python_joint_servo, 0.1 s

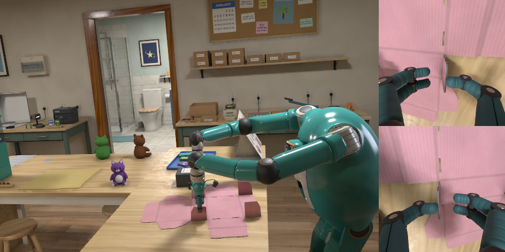R joints 85 37 -66 57 92 -82 -56, 596 -117 64, -1 21 -98, -3 98 21, 26, tips 0 -15 121, 12 27 130, -12 28 131. L joints 79 39 -56 62 85 -85 -53, 590 141 64, 1 -22 -98, -3 98 -22, 27, tips 0 16 121, 12 -28 130, -12 -28 131. Torso joints 478. Base. Camera 523 1587 732, 6 -98 -21, -100 -4 -8
right.servo_j([1.480, 0.640, -1.147, 0.997, 1.602, -1.423, -0.974])
right.gripper.move(0.026)
right.move_thumb(0.000, -0.015, 0.121)
right.move_index(0.012, 0.027, 0.130)
right.move_middle(-0.012, 0.028, 0.131)
left.servo_j([1.380, 0.682, -0.980, 1.084, 1.478, -1.489, -0.917])
left.gripper.move(0.027)
left.move_thumb(0.000, 0.016, 0.121)
left.move_index(0.012, -0.028, 0.130)
left.move_middle(-0.012, -0.028, 0.131)
torso.move(0.478)
base.move(0.000, 0.000, 0.000)

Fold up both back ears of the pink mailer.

right.servo_j([1.456, 0.636, -1.080, 1.009, 1.657, -1.385, -0.985])
right.gripper.move(0.027)
right.move_thumb(0.000, -0.017, 0.126)
right.move_index(0.012, 0.028, 0.131)
right.move_middle(-0.012, 0.027, 0.131)
left.servo_j([1.361, 0.670, -0.922, 1.101, 1.525, -1.450, -0.913])
left.gripper.move(0.028)
left.move_thumb(0.000, 0.018, 0.126)
left.move_middle(-0.012, -0.028, 0.130)
torso.move(0.477)
